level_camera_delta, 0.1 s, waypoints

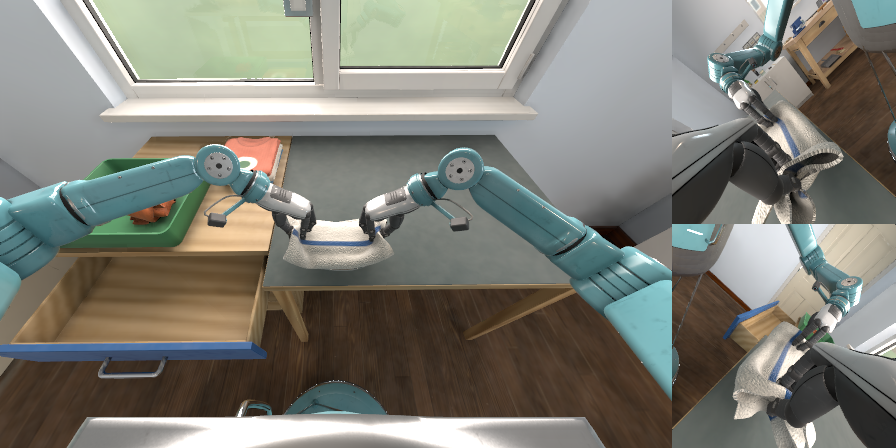R 87 424 303, -12 99 0, -99 -12 3, 5, tips 15 29 125, 22 49 125, 4 50 127. L -79 422 307, 11 99 0, -99 11 0, 3, tips 15 -30 124, 21 -48 125, 4 -48 126. Base. Head 0 52. Camera 1293, 0 78 62, 100 0 0

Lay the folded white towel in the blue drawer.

R501500501500501500495t507547476i495470482m502481489 L498500500500500500497t506456478i496529482m502516490 B482596499 E501500
